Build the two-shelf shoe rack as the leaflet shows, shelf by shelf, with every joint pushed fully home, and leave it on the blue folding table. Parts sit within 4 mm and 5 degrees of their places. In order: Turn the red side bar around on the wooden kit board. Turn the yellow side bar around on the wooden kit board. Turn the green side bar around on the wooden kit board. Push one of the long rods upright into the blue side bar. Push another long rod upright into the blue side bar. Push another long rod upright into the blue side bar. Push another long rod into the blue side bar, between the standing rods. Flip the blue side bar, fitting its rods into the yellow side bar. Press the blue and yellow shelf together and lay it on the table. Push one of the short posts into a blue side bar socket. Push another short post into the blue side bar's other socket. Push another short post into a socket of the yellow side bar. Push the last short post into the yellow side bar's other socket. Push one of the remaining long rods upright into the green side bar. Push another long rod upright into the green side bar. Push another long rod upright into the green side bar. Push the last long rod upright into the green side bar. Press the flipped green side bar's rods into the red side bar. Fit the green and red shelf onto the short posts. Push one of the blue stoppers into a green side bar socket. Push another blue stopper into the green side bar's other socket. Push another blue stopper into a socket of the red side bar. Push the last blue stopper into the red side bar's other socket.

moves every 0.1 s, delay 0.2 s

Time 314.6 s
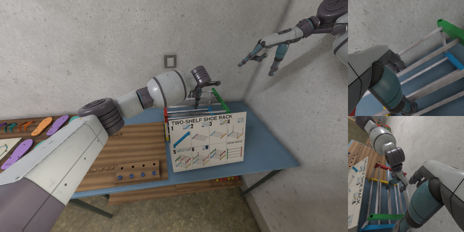C543 R596555389483598505406483530085t522486652i522630653m508554593e658544282 L533619414502600498513498401078t522492653i530394654m506394654e437573327 E493543

R500498500t500514501i500491502 L500503500
R500498500t499512500i499489501 L500503500
Rt499510499i499489500 L500504499
R500498500t499510500i500490500 L500504499
Rt500509499i500490500 L500504500
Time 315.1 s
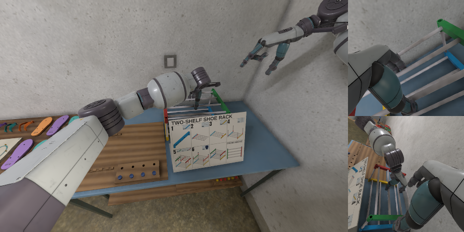C543 R596554390483598505406483530061t521504653i521616655m508554593e658543282 L533621414502600498513498401078t522492653i530394654m506394654e437574327 E493543

R500498500t501510493i500490497 L500503500
R500498500t502511484i500490492 Lt502470497e498497501
Rt503510482i502491487e501496498
R500499500i503491484
Rt501506494i503491488
